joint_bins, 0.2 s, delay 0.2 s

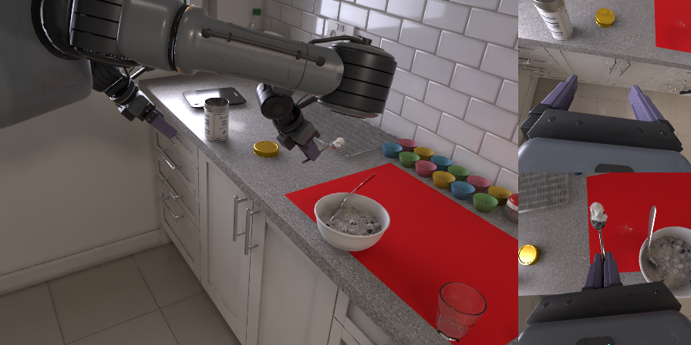R joints 69 66 -90 116 -59 -51 -29, 508 -366 1068, 57 -25 -79, -40 -92 0, 7. L joints 48 36 -77 127 -53 -63 -68, 408 16 1074, 58 -34 -74, -50 -86 0, 94. Torso joints 671. Base. Camera -406 -733 1581, 75 42 -51, 51 -86 5

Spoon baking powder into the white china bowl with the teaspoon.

128 128 128 128 128 128 128 0 128 128 128 128 128 128 128 255 128 96 112 123
